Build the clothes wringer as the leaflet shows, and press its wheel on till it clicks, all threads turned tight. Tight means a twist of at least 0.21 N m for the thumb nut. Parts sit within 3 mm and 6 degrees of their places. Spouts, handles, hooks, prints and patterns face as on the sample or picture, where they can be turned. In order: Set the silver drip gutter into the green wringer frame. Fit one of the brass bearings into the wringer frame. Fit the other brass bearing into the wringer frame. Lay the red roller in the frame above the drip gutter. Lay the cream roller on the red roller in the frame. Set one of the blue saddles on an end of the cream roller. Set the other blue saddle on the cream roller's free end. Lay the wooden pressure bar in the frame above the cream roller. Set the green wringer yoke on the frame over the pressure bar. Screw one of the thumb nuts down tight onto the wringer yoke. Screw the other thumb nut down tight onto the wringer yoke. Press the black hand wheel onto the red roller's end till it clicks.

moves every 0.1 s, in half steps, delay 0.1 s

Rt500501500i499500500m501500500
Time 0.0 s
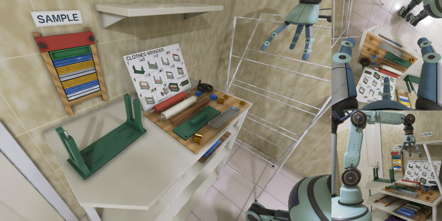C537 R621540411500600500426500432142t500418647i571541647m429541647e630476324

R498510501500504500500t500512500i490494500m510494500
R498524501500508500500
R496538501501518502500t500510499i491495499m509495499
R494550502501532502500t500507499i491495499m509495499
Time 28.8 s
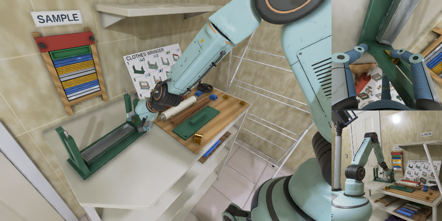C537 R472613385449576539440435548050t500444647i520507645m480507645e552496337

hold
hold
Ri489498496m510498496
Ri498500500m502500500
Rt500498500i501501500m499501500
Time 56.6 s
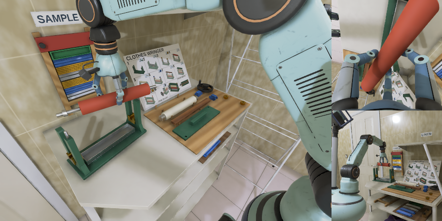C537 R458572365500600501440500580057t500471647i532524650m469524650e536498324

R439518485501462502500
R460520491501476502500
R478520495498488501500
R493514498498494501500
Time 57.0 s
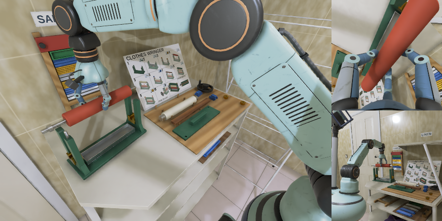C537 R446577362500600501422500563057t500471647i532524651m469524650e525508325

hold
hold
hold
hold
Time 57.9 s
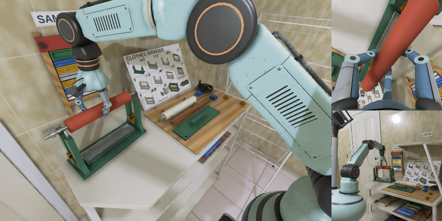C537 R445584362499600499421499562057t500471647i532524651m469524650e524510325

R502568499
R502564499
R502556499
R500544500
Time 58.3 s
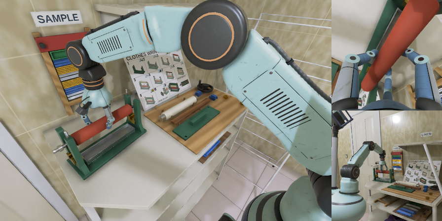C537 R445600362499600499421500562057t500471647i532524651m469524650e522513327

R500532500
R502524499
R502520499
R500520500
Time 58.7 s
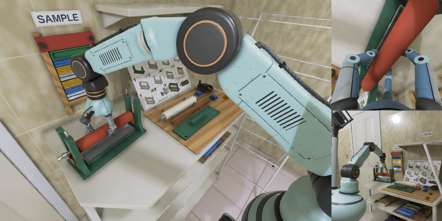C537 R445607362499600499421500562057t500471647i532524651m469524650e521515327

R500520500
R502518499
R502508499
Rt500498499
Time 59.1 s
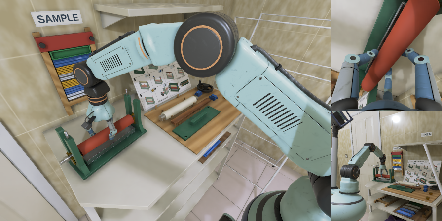C537 R445612362499600499421500562057t500471647i532524651m469524650e520517328

R500496500t500497499
Rt500498498
R503502497i495494499m505493499
Rt500502500i498499500m502499500
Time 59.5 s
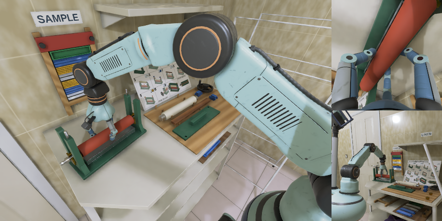C537 R445612363499600500421499562057t500465646i532520650m469520650e520518328

Rt500501501i501502500m499502500
Rt500498501i503503499m497503499
Rt500496500i505503499m495503499
R502500499t500486500i514505497m486505497
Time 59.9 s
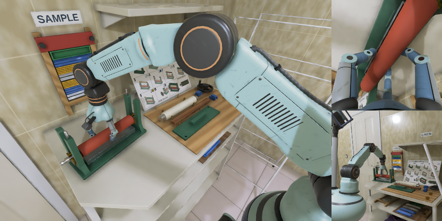C537 R445612362499600500421499562062t500464647i534524650m468524650e520518328

Ri514504496m485504497
Rt500492500i507501497m492500498
Ri499498499m500498499
hold
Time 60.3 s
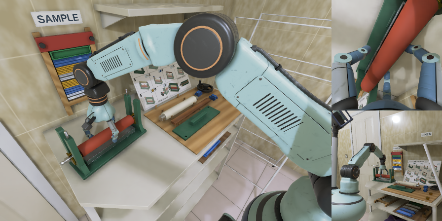C537 R445612362499600499421499562086t500452647i545527647m455526647e520517328

R500498500i497498500m503498500
R500486500
R500470500m502498500
R504458502i499499500m502498500
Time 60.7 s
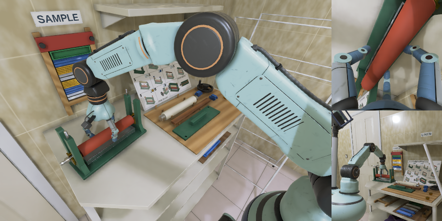C537 R445610362499600499421500562082t500452647i543525647m457525647e520517328

R511450504m501499500
R525436516
R540424524500502500500
R555420533500504500500
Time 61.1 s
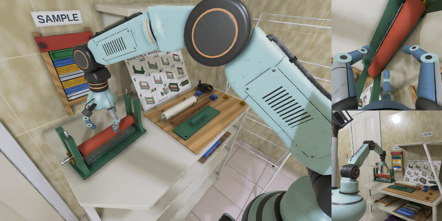C537 R449598364499600500421499562080t500452647i542524647m458524647e524512327

R564426541502506499500
R570436549500508497500
R572448555500508497500
R575466565499506498500
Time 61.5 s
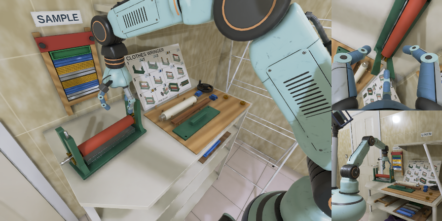C537 R463583374499600500425499566080t500452647i542524647m458524647e535501328

R578482571500506500500
R577500574502508499500
R574514574
R571524576502504499500
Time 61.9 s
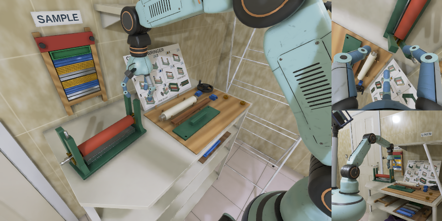C537 R480580389499600500428499569080t500452647i542524647m458524647e544497332

R572532573502504499500
R572538571
R571540569
R569542567
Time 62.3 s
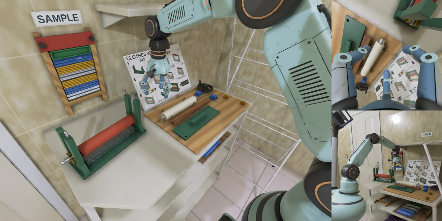C537 R496587405500600500429499571080t500452647i542524647m458524647e549498339

R571544566
R571550563
R570552562500502500500
R561556554
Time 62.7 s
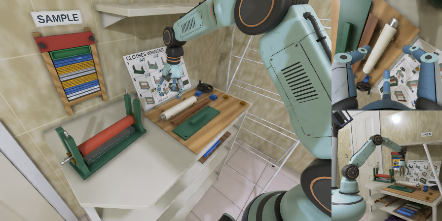C537 R512598419500600500430500571080t500452647i542524647m458524647e553502347

R552558543
R533548528502500499500
R517538515
R507522505
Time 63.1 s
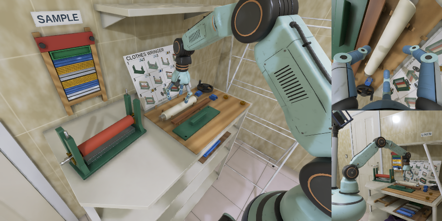C537 R522609427500600500430500571080t500452647i542524647m458524647e555508355

hold
hold
R499514498
R499532498
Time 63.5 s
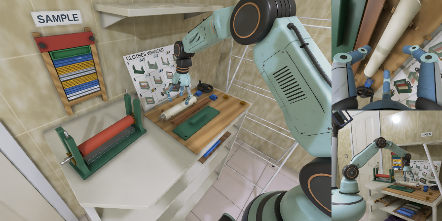C537 R522611427500600501430500571080t500452647i542524647m458524647e555509356

R499544498
R500544500
R500538500
R500530500
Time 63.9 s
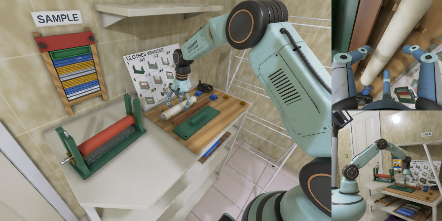C537 R522620427500600500430500571080t500452647i542524647m458524647e554513358

R500516500
R500504500
hold
hold
Rt500512500i491494500m509495500
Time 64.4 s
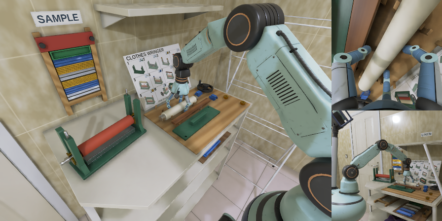C537 R522623427500600501430500571080t500452647i542524647m458524647e553514359

Rt500516499i493496502m507496502
Ri493496502m507496502
Rt500510499i493496502m507496502
Rt500513499i491495501m509495501
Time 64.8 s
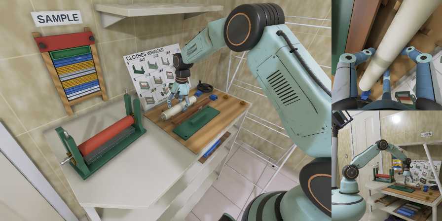C537 R522623427500600500430500571062t500463647i535520649m465520649e553514359

Rt500516497i491494500m510494500
Rt500519496i490493499m511493499
Rt500520494i490492499
Rt500521492i491492499m508492499
Ri493492499m506492499
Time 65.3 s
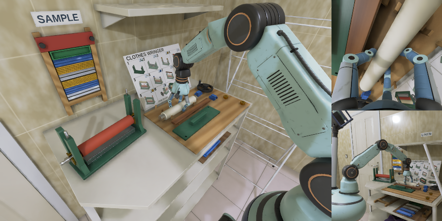C537 R522623427500600500430500571055t500467648i531520650m470520651e554514359

Rt500519492
hold
hold
hold
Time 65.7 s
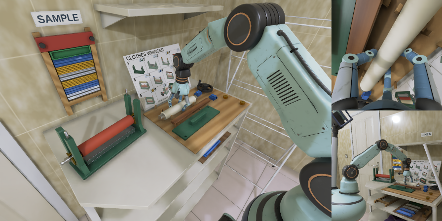C537 R522623427500600500430500571055t500468647i531522651m470521651e554514359

hold
hold
hold
R498486501
R498472501
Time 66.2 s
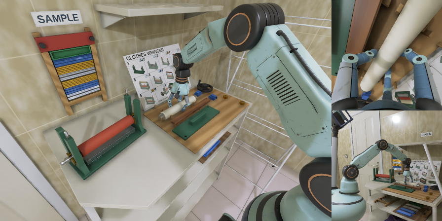C537 R522623427500600501430500571055t500469646i530522651m470522651e554514359

R498460501
R499454498
R492454486
R480446475
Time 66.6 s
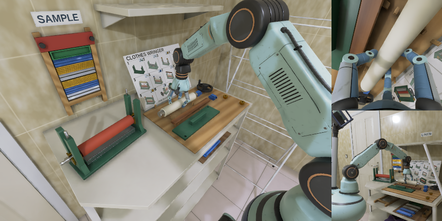C537 R522617427500600501430500571055t500469646i531523651m470522651e554512357

R463442458500498500500
R450438440
R444438430500496500500
R444440424499494498500
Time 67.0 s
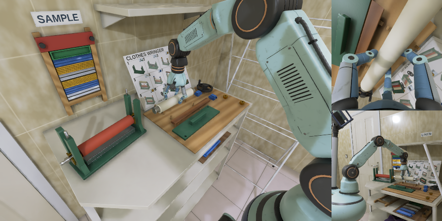C537 R514606418500600501429499571055t500469646i530523651m470522651e553504349

R446442420499494498500
R448442419500494500500
R450446415498494501500
R451450414498492501500
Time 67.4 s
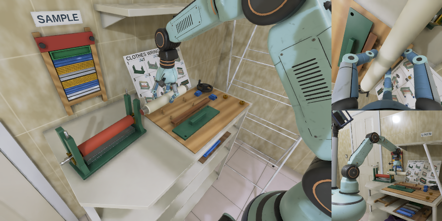C537 R502594401500600501426499568055t500469646i530523651m470522651e552496338

R442452418498492501500
R433456426499494498500
R420460436499496498500
R414464444498496501500
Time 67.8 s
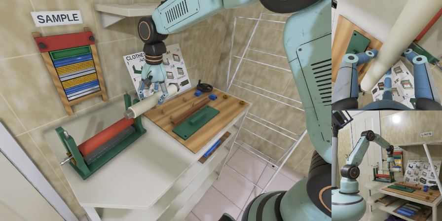C537 R489584384500600501423499564055t500469646i530523651m470522651e550491328

R409466450
R406468453498498501500
R402472455
R403476460
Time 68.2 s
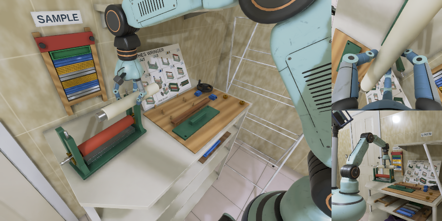C537 R469577373500600501422500562055t500469646i530523651m470522651e541496326

R410484464
R419494470
R444506478
R470514488
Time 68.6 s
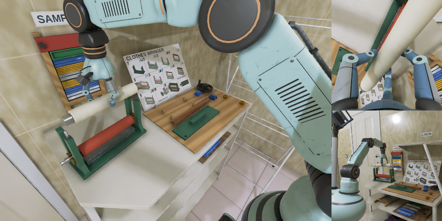C537 R449575365500600500421500562055t500469646i530523651m470523651e527507326

R489508496
hold
R500494500
hold
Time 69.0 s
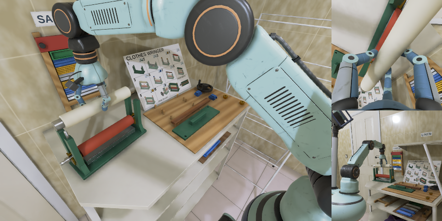C537 R445578363500600500421500562055t500469646i530523651m470523651e524511325

R502498499
R504510499500498500500
R507522499
R506528501500498500500
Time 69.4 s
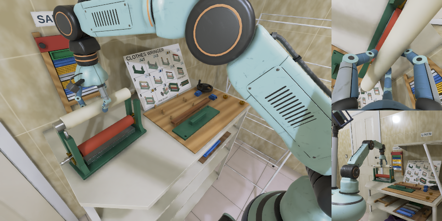C537 R445580363500600500421500561055t500469646i530523651m470523651e524510325

R503528500
R502538499
R502546499
R500550500
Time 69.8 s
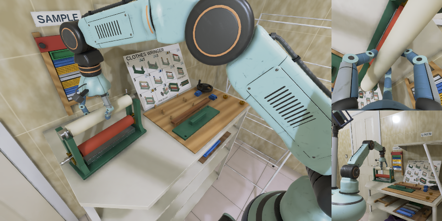C537 R446589363500600500421500561055t500469646i530523651m470523651e524511326

R500546500
R502536499
R502524499
R502516499
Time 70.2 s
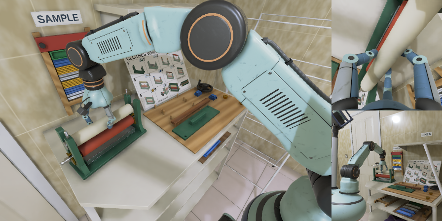C537 R446599363500600500421500561055t500469646i530523651m470523651e522513327

R500512500
R500504500
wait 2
R500502500t500499500i497494499m503495499
Rt500499500i499500500m500500501
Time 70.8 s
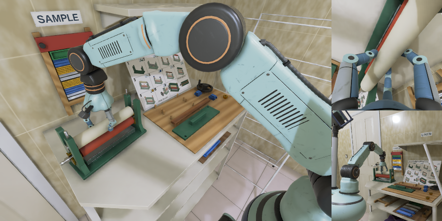C537 R446602363500600500421499561055t500470646i530523651m470523651e522514327

Rt500498500i502501500m498501500
Rt500498499i504503499m496503499
Rt500491500i511504497m489505496
Rt500481500i517505495m485505495
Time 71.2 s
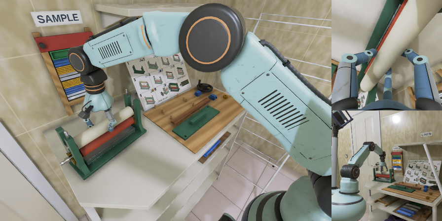C537 R446602363500600500420499561059t500466646i532525651m468524651e522514327

Rt500487501i509501497m491501497
Rt500496500i502498498m498498498
Ri497496499m502497499
Rm502497500
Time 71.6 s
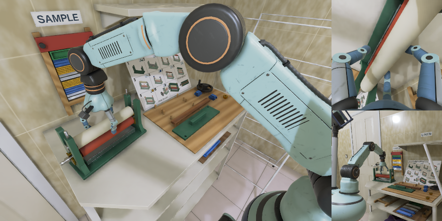C537 R446602363500600500420499561084t500451647i544527647m457526647e522514327

R502492499i497497500m502498500
R502478499
R504464502i497497500
R508454504
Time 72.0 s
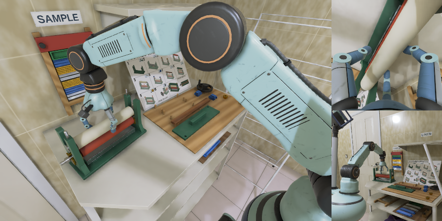C537 R446600363500600500421500561079t500453646i541525647m459524647e522514327

R521450514500502500500i499499500
R543446527500504500500
R565448543500510500500i501501500
R579454554502520499500
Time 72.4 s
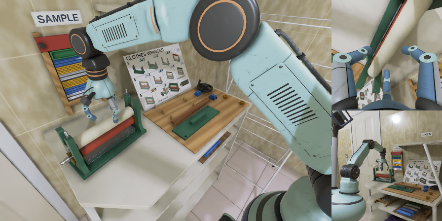C537 R451589366499600501421499562077t500453646i539522647m460524647e527508327

R584466560502528496500
R587474564502536496500
R587480566503540497500
R586484569503544497500
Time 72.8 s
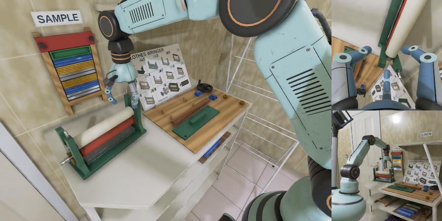C537 R469581379501600502435499576077t500453646i540523647m460524647e538499329

R583490572503546497500
R582494573506548498500
R580498574506550498500
R578500575506550498500
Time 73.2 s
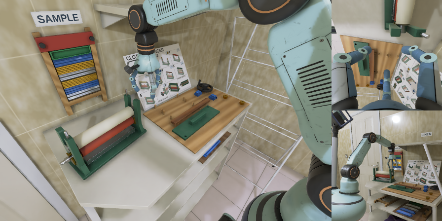C537 R488579394502600504465497594077t500453646i540523647m460524647e547495333

R577504580506550498500
R575508581506552498500
R574512579506552501500
R575514581507550499500
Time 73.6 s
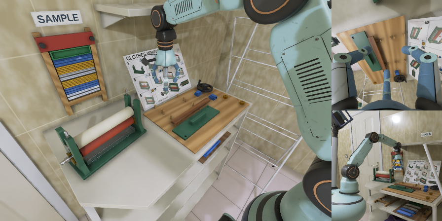C537 R505579411505600506503494600077t500453646i540523647m460524647e552497339

R573518582507548499500
R572524581507548499500
R572530581507546499500
R571534579507542499500
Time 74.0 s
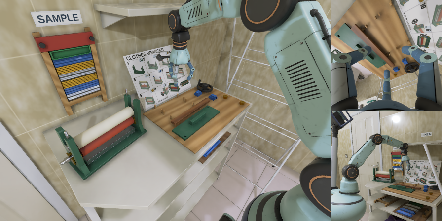C537 R521583429508599508540490591077t500453646i540523647m460524647e556502348

R570538577508538501500
R567544574507532502500
R568552571506524501500
R565558568503514500500
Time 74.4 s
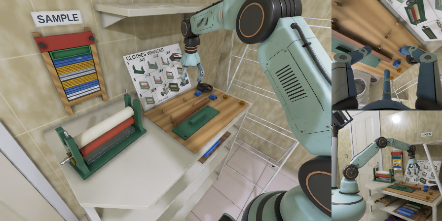C537 R537592446509599510564487575077t500453646i540523647m460524647e560511360

R558560563503508500500
R555562559
R542556543502500499500
R526546526
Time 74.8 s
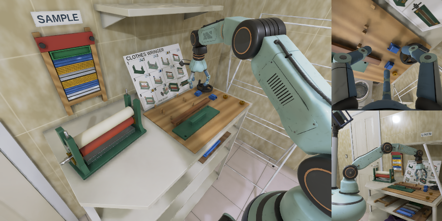C537 R550605459510599510570486570077t500453646i540523647m460524647e565524370

R513530513
R505512506
R501502502
hold
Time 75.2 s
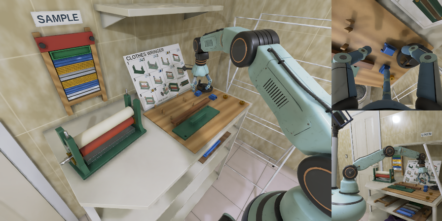C537 R554612463510599510570485570077t500453646i540523647m460524647e567530374

hold
R497514500t500501500
R496530501500498500500
R497542503
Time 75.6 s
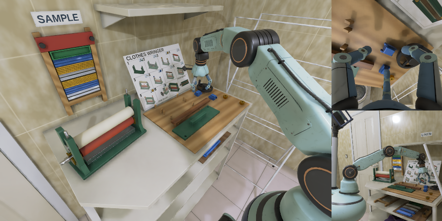C537 R554613463510599511570485570077t500453646i540523647m460524647e567531374

R498544501498498501500
R500540500
R500528500
R500516500
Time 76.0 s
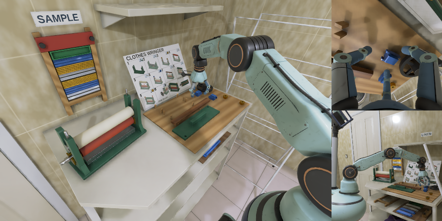C537 R554621463510599510569486571077t500454646i540523647m460524647e566535376

hold
hold
hold
Rt500499500i491495501m509494501
Ri494497503m506496503
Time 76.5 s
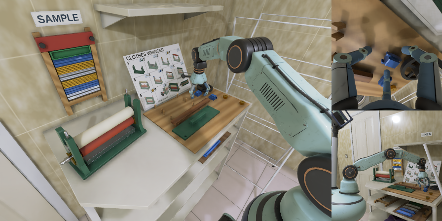C537 R554624463510599510569486571076t500454646i540523647m460523647e566536376

Ri489494499m511493499
Ri488493498m513493498
Ri487492497m513493497
Ri490494498m511494498
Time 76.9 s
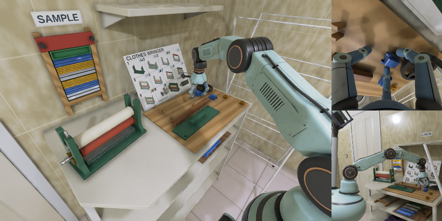C537 R554623463510599510569486571056t500453646i527516647m474515647e566536376

Ri490494498m510494498
Ri490495498m510494498
Ri489496498m511495497
Ri489497497
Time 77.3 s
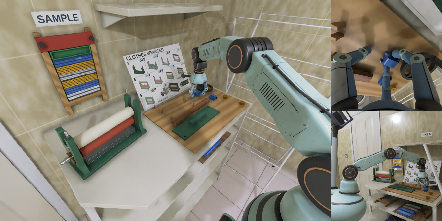C537 R554623463510599510569486571046t500453646i521510646m479509646e566536376

R500502500
Rm510499496
R500500500
R500484500
R499466498
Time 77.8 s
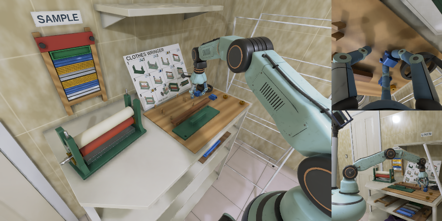C537 R554623463510599510569486571045t500453646i521509647m480509646e566536376

R488454489
R476450476500498500500
R457450460500492500500
R445452447500484500500
